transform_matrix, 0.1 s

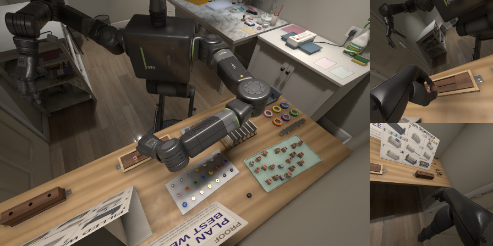R 318 -400 241, 0 0 -100, 100 0 0, 96, tips 15 -12 123, 21 106 124, 4 106 125, -13 107 122, -28 104 102. L 443 47 105, -11 -16 -98, 51 84 -19, 3, tips 15 -34 124, 16 -59 125, 7 -45 63, -10 -43 56, -22 -42 51. Base. Camera 721 218 694, -58 -9 -81, -15 99 0
right matrix: 0.001 1.000 -0.004 0.318 1.000 -0.001 0.000 -0.400 0.000 -0.004 -1.000 0.241; gripper: 0.096; thumb: 0.015 -0.012 0.123; index: 0.021 0.106 0.124; middle: 0.004 0.106 0.125; ring: -0.013 0.107 0.122; little: -0.028 0.104 0.102
left matrix: -0.852 0.513 -0.107 0.443 0.524 0.836 -0.162 0.047 0.007 -0.194 -0.981 0.105; gripper: 0.003; thumb: 0.015 -0.034 0.124; index: 0.016 -0.059 0.125; middle: 0.007 -0.045 0.063; ring: -0.010 -0.043 0.056; little: -0.022 -0.042 0.051
base: 0.000 0.000 0.000

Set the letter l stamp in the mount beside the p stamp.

right matrix: 0.001 1.000 -0.004 0.319 1.000 -0.001 0.001 -0.401 0.001 -0.004 -1.000 0.240
left matrix: -0.674 0.721 -0.158 0.454 0.739 0.661 -0.131 -0.009 0.010 -0.205 -0.979 0.092; gripper: 0.000; thumb: 0.016 -0.045 0.121; index: 0.017 -0.049 0.122; ring: -0.010 -0.044 0.055; little: -0.021 -0.041 0.051
